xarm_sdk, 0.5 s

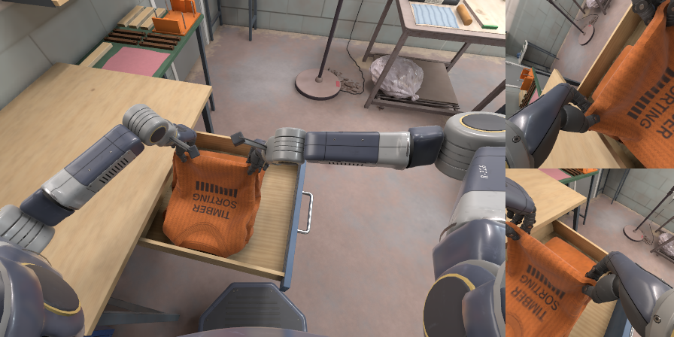R 477 7 196, -15 33 -93, 99 0 -16, 3, tips 15 36 125, 22 53 127, 5 54 126, -12 46 121, -27 49 110. L 523 211 196, -6 25 -97, -88 44 17, 1, tips 21 -38 125, 21 -55 127, 6 -51 126, -11 -44 120, -28 -49 109. Base. Head 0 57. Camera 104 1 776, 54 0 -84, 0 -100 0
right.set_servo_cartesian([476.7, 7.1, 196.2, -170.1, -19.1, 86.6])
right.set_gripper_position(24)
right.move_thumb(14.5, 35.7, 124.9)
right.move_index(22.2, 53.2, 126.5)
right.move_middle(5.3, 53.6, 126.2)
right.move_ring(-12.1, 45.8, 121.3)
right.move_little(-27.3, 49.2, 109.5)
left.set_servo_cartesian([522.7, 211.0, 196.4, 170.2, 11.2, -118.6])
left.set_gripper_position(7)
left.move_thumb(21.5, -37.6, 125.1)
left.move_index(20.7, -55.2, 126.8)
left.move_middle(6.4, -51.4, 125.9)
left.move_ring(-11.4, -43.9, 120.0)
left.move_little(-27.6, -49.2, 109.4)
base.move(0.0, 0.0, 0.0)
head.move(-0.1, 57.2)

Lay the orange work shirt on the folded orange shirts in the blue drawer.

right.set_servo_cartesian([512.2, -1.3, 159.4, -168.9, -18.9, 86.5])
right.set_gripper_position(0)
right.move_thumb(20.2, 74.7, 105.0)
right.move_index(18.8, 29.0, 115.4)
right.move_middle(4.6, 41.8, 120.1)
right.move_ring(-11.5, 42.9, 119.9)
right.move_little(-27.3, 49.8, 109.4)
left.set_servo_cartesian([559.2, 202.6, 159.8, 168.6, 12.6, -118.4])
left.set_gripper_position(0)
left.move_thumb(19.9, -75.8, 105.0)
left.move_index(18.9, -30.5, 115.5)
left.move_middle(5.0, -41.1, 120.0)
left.move_ring(-11.2, -43.0, 119.6)
left.move_little(-27.5, -49.2, 109.4)
head.move(-0.1, 57.1)
